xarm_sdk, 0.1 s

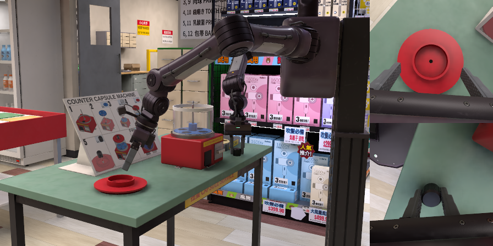R 315 -138 19, 0 0 -100, 96 26 0, 33. L 586 394 85, 41 13 -90, 31 -95 0, 110. Base. Camera 66 1577 420, 27 -95 -16, -96 -27 1
right.set_servo_cartesian([315.1, -137.7, 18.6, -179.8, 0.1, 105.3])
right.set_gripper_position(253)
left.set_servo_cartesian([585.9, 393.8, 85.3, 179.8, -25.6, 18.1])
left.set_gripper_position(850)
base.move(0.0, 0.0, 0.0)

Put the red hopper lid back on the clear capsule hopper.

right.set_servo_cartesian([315.2, -137.8, 18.2, -179.7, 0.1, 105.3])
right.set_gripper_position(192)
left.set_servo_cartesian([588.1, 394.0, 82.1, 179.8, -25.6, 18.1])
base.move(0.0, 0.1, 0.0)
